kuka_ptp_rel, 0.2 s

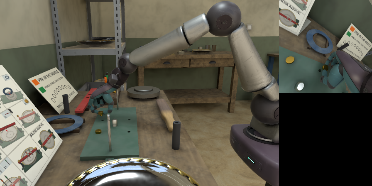R joints -2 35 -25 83 30 30 -23, 662 -138 837, 0 0 -100, 98 -22 0, 8, tips 18 30 107, 18 62 108, 7 45 63, -10 43 56, -22 41 51. Torso joints 486. Base. Camera 538 633 1147, -4 -96 -28, -100 5 -1

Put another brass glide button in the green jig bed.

PTP_REL {A1 0.05, A2 -0.04, A3 0.32, A4 0.29, A5 0.03, A6 -0.34, A7 -0.43}
GRIP(0.0)
